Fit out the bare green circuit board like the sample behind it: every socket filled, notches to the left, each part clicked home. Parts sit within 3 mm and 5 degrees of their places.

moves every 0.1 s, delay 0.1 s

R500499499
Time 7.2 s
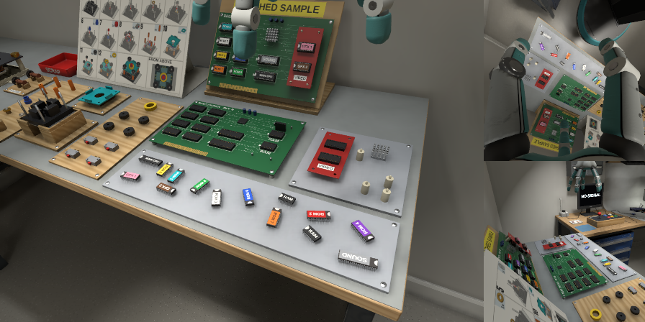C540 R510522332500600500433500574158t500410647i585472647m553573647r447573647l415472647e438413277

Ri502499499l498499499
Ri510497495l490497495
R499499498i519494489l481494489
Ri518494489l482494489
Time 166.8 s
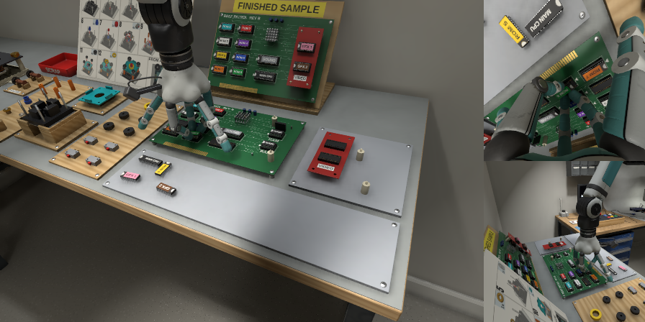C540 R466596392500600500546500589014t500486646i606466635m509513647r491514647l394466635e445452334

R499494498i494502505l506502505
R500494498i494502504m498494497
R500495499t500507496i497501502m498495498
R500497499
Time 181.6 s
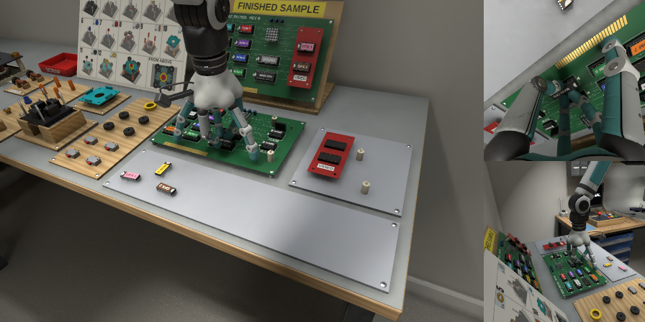C540 R482595384500600500544500590013t500485646i589471645m508512646r492511646l411471645e453451329

Rt500499500m500501500r500501500
Rm501501500r499501500
Rt500500499m501501500r499501500
Rt500499499m501502500r499502500
Rm502502500r498502500
Rm502502500r498502500
R500498498m502502501r498502501
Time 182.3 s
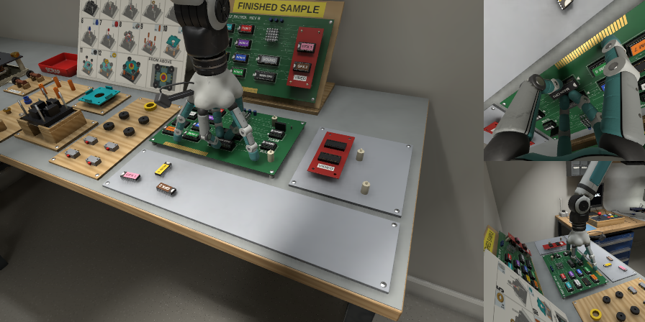C540 R482596384500600500544500590017t500482646i589471645m509513646r491513646l411471645e453451329

R500496498i502500499m502502501r498502501l498500499
R500494499t500500501i512496493l488497494
R500492499t500499501i513496492m500501500l484495491
R500493499i513496492l487496492
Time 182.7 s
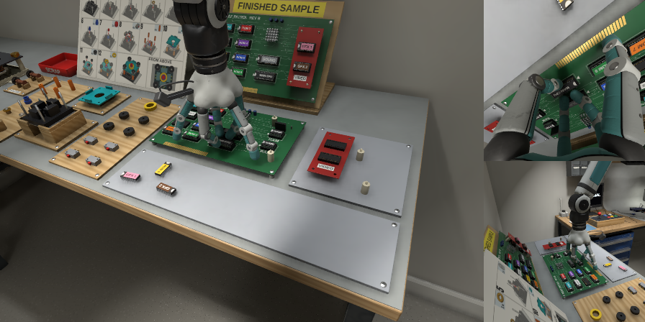C540 R482594384500600500544500590021t500482646i596469642m511515646r489515646l405469642e453450329

Ri512496491l488496491
Ri510497492l491497492
Ri507498494l493498494
hold
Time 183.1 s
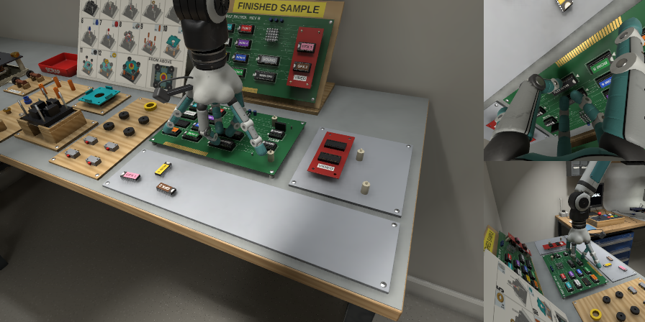C540 R482593384500600500544500590022t500481647i610465632m511516646r489515646l390464632e453450328

Ri502499498l498499498
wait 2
R499499496t500503500m499498500r502498500
R498499493t500505500m498497500r503496500
R498499492m498497500
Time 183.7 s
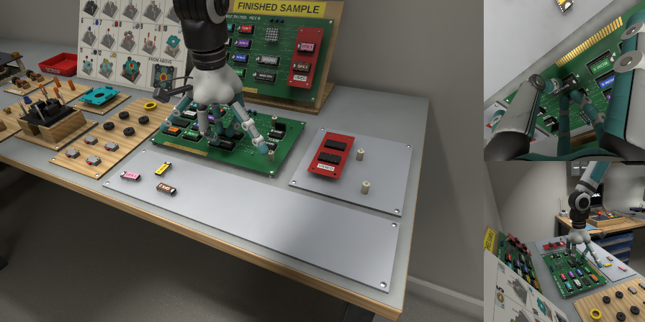C540 R482593384500600500544500590019t500483647i612463629m510515646r489514647l388463629e453449328

R498499493t500502499m500499499r501499499
R498499495t500502499i498501502m499498499r501498499l502501502
R499500496t500501500i500500499m499498500r501500500l499500500
R500502497t500501500i499500501m500499500r501499500l501501501
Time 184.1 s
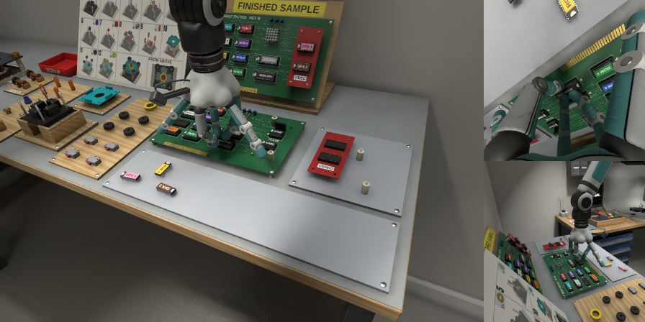C540 R481593381500600500544500590013t500486646i612464630m509512645r492511646l388464630e453448327

R500504498i497501502l503501503
R499506498t500499501i501500499m500500501r500500501l499500500
R498508496m499500501
R497511495m499500501r499502502
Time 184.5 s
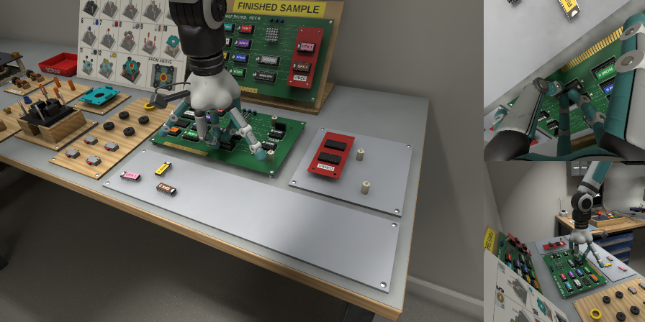C540 R481594381500600501544499590010t500486647i611464631m509510645r492509645l388464630e453449328

R497514494m499501502r499503502
R497514493m499502502l499499499
Rr500505503
Rm500504503
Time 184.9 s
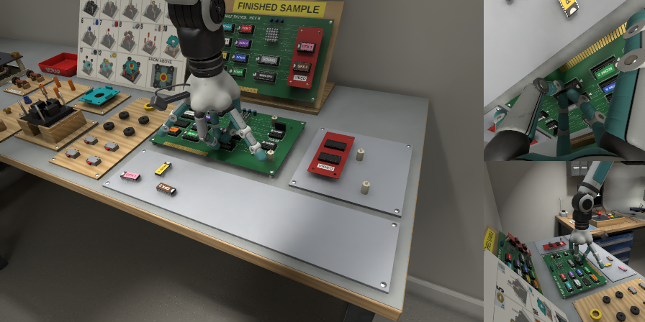C540 R481595382501600502544498590009t500486647i612464629m508509645r491508645l388464630e453449328

Rm500505504r500506504
Rr500507504
Rm501506504r500508504
Rm501506504r500508504
Rm501506504r500508504
R498512493t500499499m502508504r499510504
R498503493t500496499m504511504r498513504
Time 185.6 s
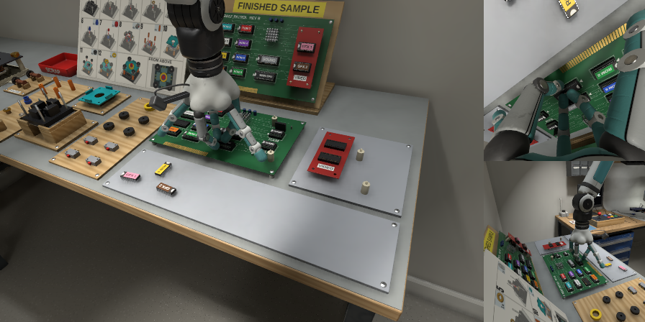C540 R481594381501600502544498590010t500486647i612464629m507510646r491510646l387463629e453449328

R500491493m505511504r497514504
R509475495m505509503
R521462495500502500500m502501500r498500500
R539471492500504500500m500496498r500494498
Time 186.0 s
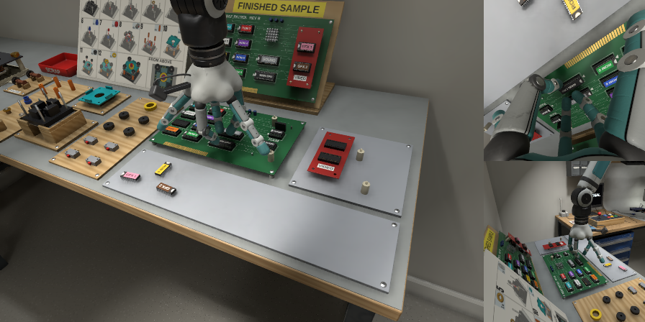C540 R485585379500600501545499589028t500482646i612464629m512520649r489522649l387463629e453443323

R554488490500505500500m499494497
R561497490500506500500r501495498
R561499490500506500500m499498499
R560499489500506500500
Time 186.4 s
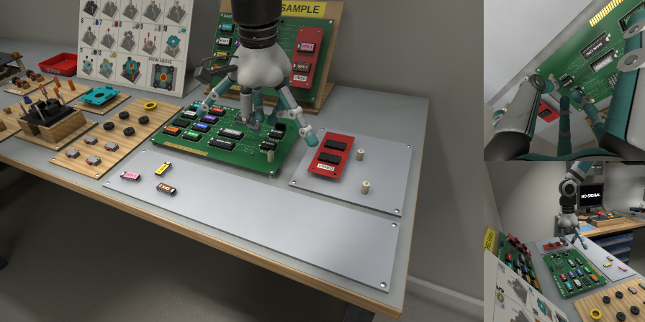C540 R506582375500600501551500586021t500482646i612464629m511515647r489515647l387463629e461445319

R560499489500506500500
R560499489500506499500
R559500490500506499500
R553501491500505499500
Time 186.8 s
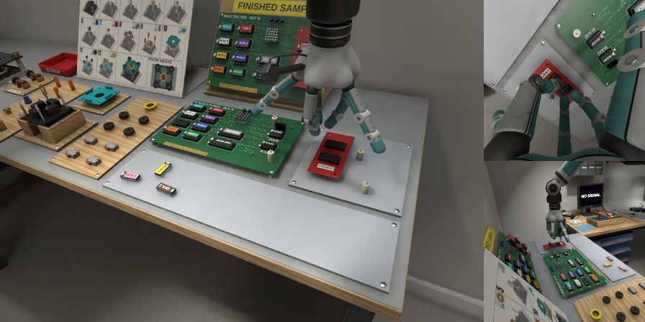C540 R536582370499600500560500580020t500482646i612464629m511515647r490515647l387463629e476457315

R545502492500504499500
R532502493
R521502495
R510501498
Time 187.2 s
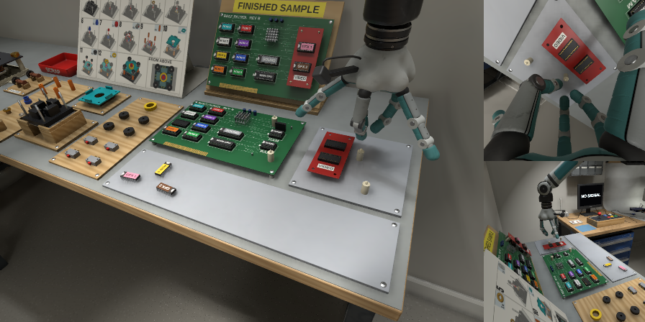C540 R551583367500600500563500578020t500482646i612464629m511515647r490515647l387463629e483466313

hold
hold
hold
hold
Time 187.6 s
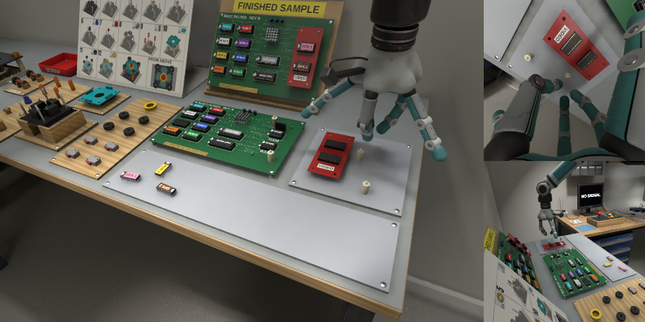C540 R552584367500600500563500578020t500482646i612464629m511515647r490515647l387463629e484466313

R498507500
R495515501
R493524502
R494528503
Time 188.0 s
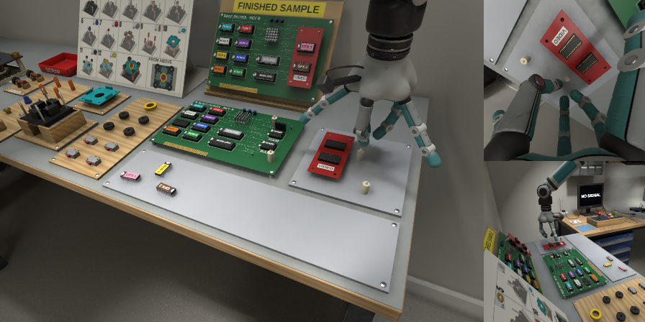C540 R550590368500600500563500578020t500482646i612464629m511515647r490515647l387463629e484470315

R496524502
R499515500
R499507498
hold
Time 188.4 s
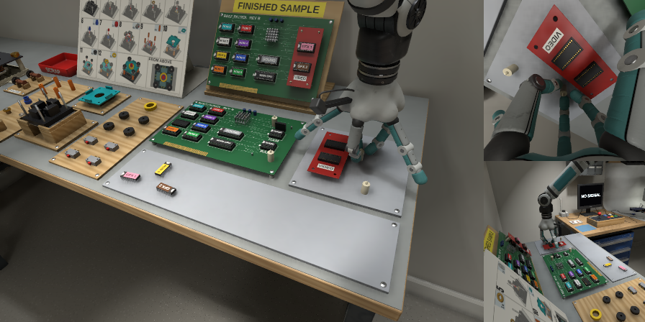C540 R549598369500600500563500578020t500482646i612464629m511515647r490515647l387463629e485475316

hold
hold
R500499499
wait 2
Rt500501501m499499500r501498500
Rt500504500m497496500r503496500
Rr503496500
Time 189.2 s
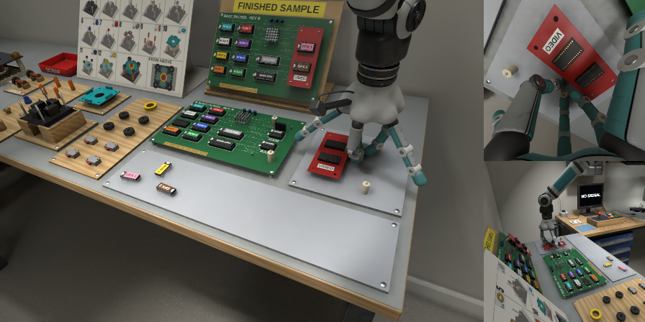C540 R549598369500600500563500578017t500483647i612464629m510514647r490513647l387463629e485475316

Rt500505500m497496500r503495500
Rt500504501m497496500r503495500
Rt500505500m497496500r503495500
Rt500499499r501500499
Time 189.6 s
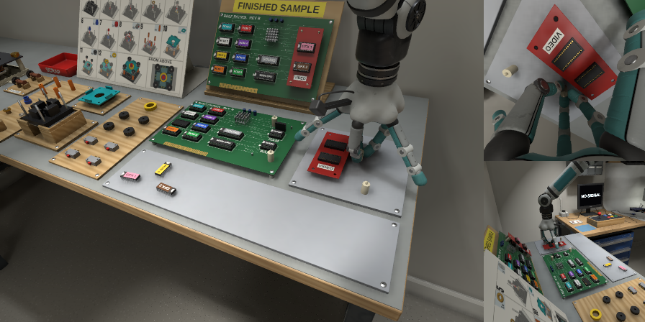C540 R549598369500600500563500578009t500487648i612464629m507510648r493510648l387463629e485475316

Rt500505496i499500501m497496497r504495496l501501501
Rt500510494i496501503m495494495r506492494l503501503
Rt500512494i494502505m495494494l507502506
R500497499t500509496i494502505m496495496r505494496
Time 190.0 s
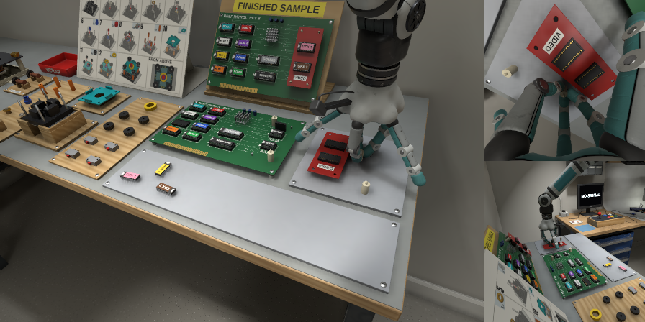C540 R549598369500600500563500578007t500488646i609465632m507509647r493509647l390464632e485475316

R500488499i494502505r505493496l506502505
R498479500500499500500i494502505l506502505
R488473508500491500500i494502504l506502505
R476473519500482500500i494502504l506502504
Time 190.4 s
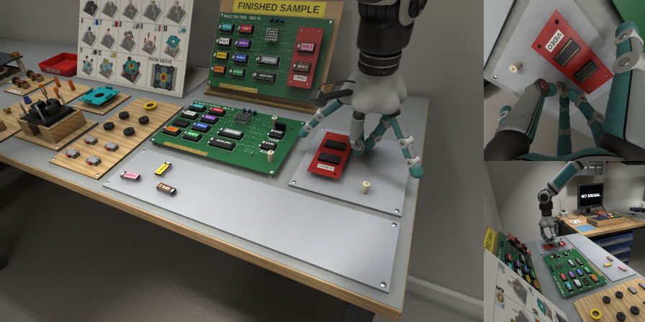C540 R547590370500600500558500581008t500488647i602467638m507509647r493509647l397466638e483469316

R465483529500473500500i494502504l503501502
R457494535500466501500i493502504m496494496r505492495
R456499536500465501500t500509495i493502504l503501502
R459500533500468500500t500510494i493502504m495493495r506491494
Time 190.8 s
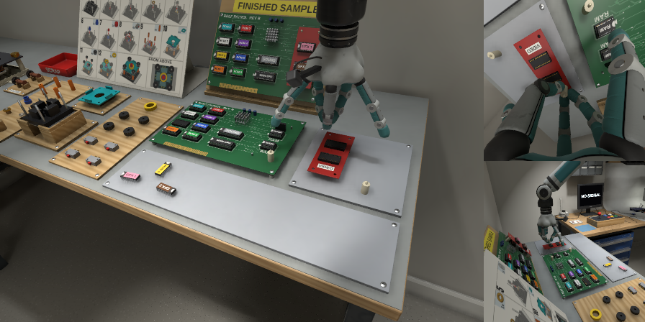C540 R531586385500600500515500599008t500488647i594469642m507509647r493509647l401468640e474465323

R466504527500474500500t500511493i495502503m494492494r506490493
R475509520500480500500m494492495
R486514510500489500500t500511494
R495514503501496500500
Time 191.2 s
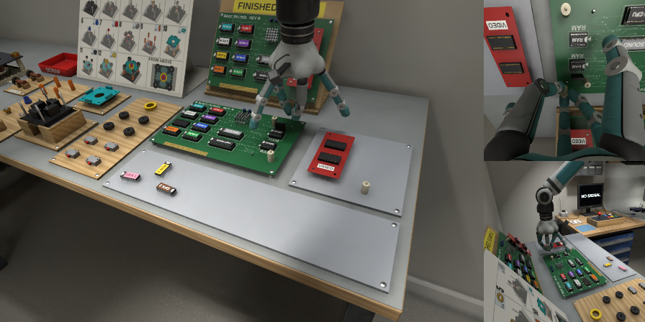C540 R520590395500600499485501599007t500488646i590471645m507509646r493509647l404468642e469468329

R499509499
hold
R500499498
hold
hold
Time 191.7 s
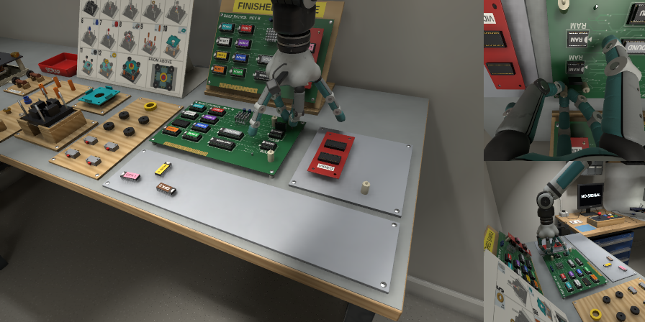C540 R520593395500600500484500599007t500488647i589471645m507509647r493509647l404468642e469470329

R501501499
R501503499
R500505499
R500505499
R500503499
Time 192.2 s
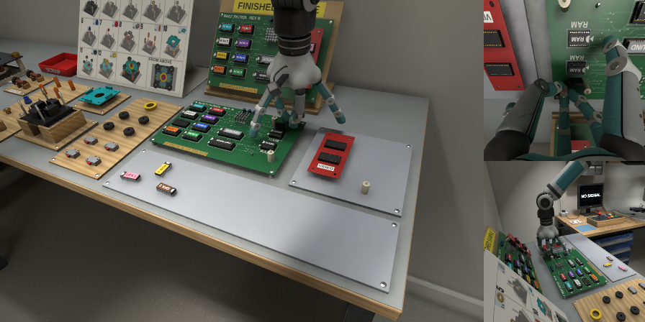C540 R520595395500600500484500599007t500488647i589471645m507509647r493509647l404468642e470472330

R500501499
R500500499
hold
hold
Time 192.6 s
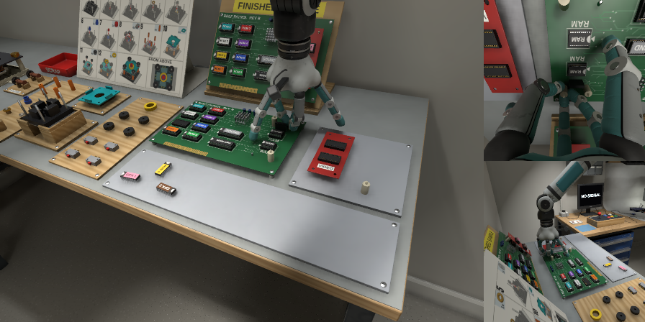C540 R520596395500600500484500599007t500488647i589471645m507509647r493509647l404468642e470472330

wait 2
R500500498t500521486i503499498m489485488r510484488l498500499
R500501498t500532474i504499498m483477478r517475477l498500498
Rt500536467i502499499m480473472r520471471
Ri499500500l501500500
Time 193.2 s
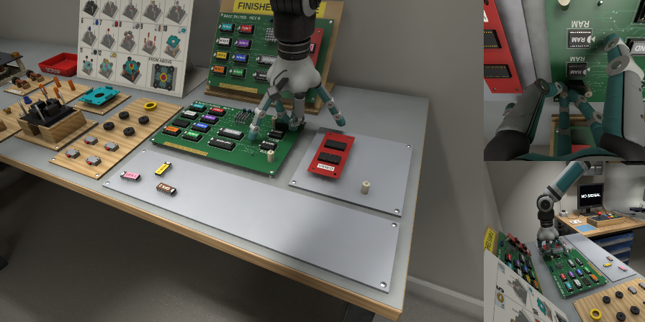C540 R520596395500600500484500599005t500489646i592470644m506509646r494508646l403469641e470472330

R500502499i498501501l505501502
R500503499t500535469i498501501m481472472l506502503
R500505498l506502503
R499508498
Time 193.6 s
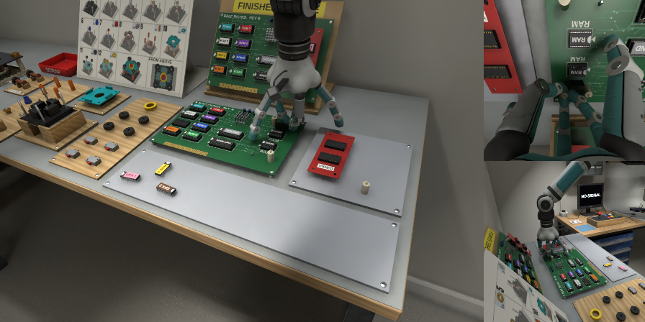C540 R520596395500600500484500599005t500490645i590471645m506509646r494508646l408470643e470473330

R499512498
R499514498i499500500l502501501
R499514497
R499513497499500501500
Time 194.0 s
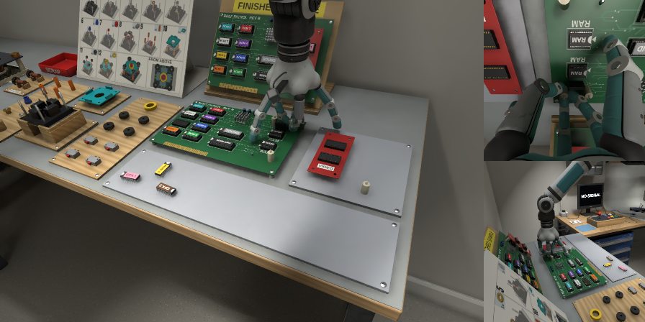C540 R520597395501600501484499599005t500489645i589471645m506509645r494508646l410471645e470473330

hold
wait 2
R499508498t500520487m489485488r512484488
R500503498t500499500m500499500r500499500
R500501499m501500500r500501500
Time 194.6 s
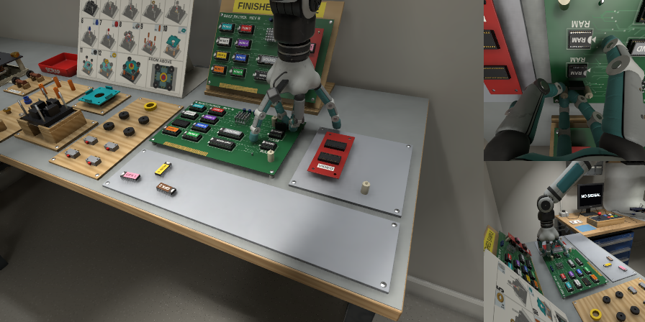C540 R520597395500600500484500599006t500489646i589471645m506509646r494508646l411471645e470473330

R500500498
Rt500501499m500501499r500501499
R500498498t500500499i502500499m500501499r499501499l498499499
R500489498t500497499m502503499r497503499
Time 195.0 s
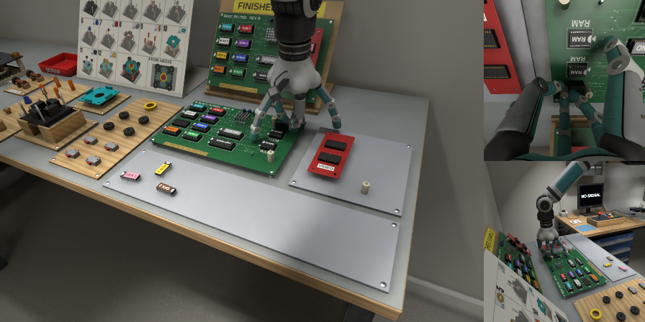C540 R520597395500600500484500599010t500486646i589471645m507510646r493510646l411471645e470473330

R500479497t500497499m502503500r497503500
R505468490500499500500
R512465480500497500500t500499501i509497495m501502501r499502501l490497494
R521475467500495500500i515495491m501501501l485495491
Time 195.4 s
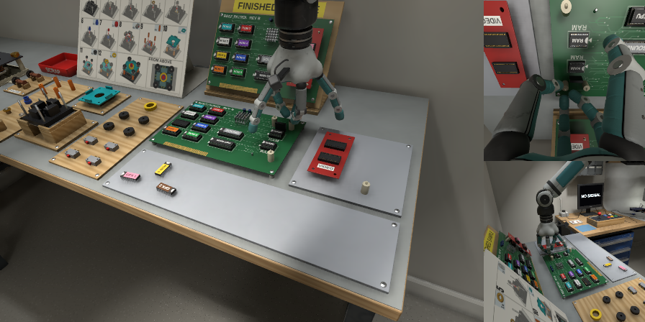C540 R521587393500600500483500599017t500483645i591471644m509513646r490513646l409470644e470463326

R528489455500494500500r499501501l485495490
R532497450500494500500t500499501i513495491l488496491
R532499450500493500500i509497493l492497493
R531500450500493500500i506498495r500501500
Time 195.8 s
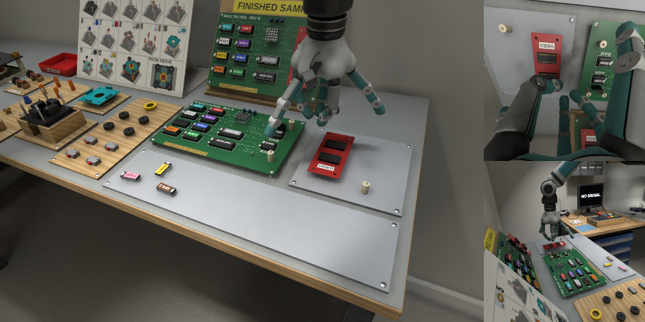C540 R533582374500600500474500597019t500482646i609465633m510514646r490514647l391465633e476457316

R530499452500494500500i502499498
R526500458500495500500i503499497l498500499
R521502464499496500500
R516503474
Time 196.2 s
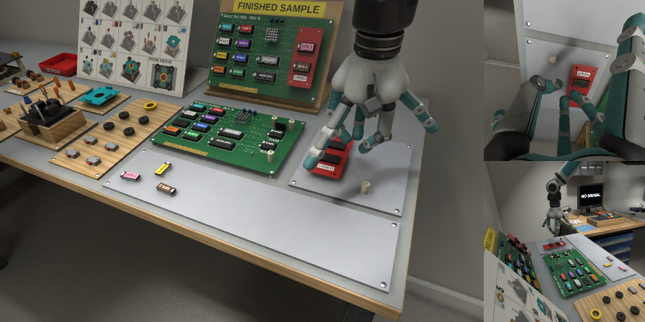C540 R545583354499600501466499594019t500482647i611464631m510514647r490514647l387463629e482455307

R510503483
R505501491
hold
hold
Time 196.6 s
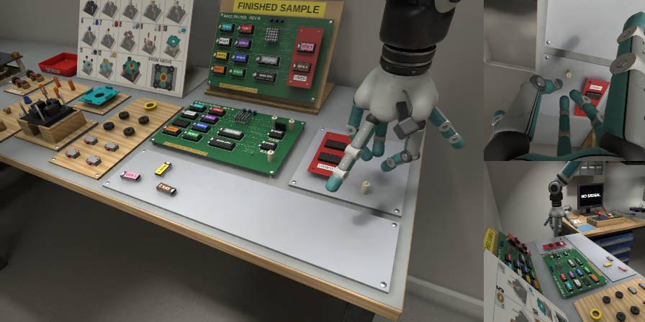C540 R549584348499600500465500594019t500482647i611464631m510514646r490515647l387464629e483455305

hold
hold
R496507498500499500500
R493515497
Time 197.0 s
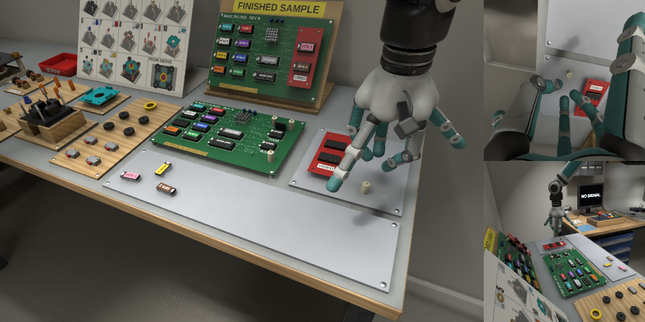C540 R549584348500600500465500594019t500482647i611464631m510514646r490515647l387464629e484456305

R492524497
R493528497
R495524497
R498515498
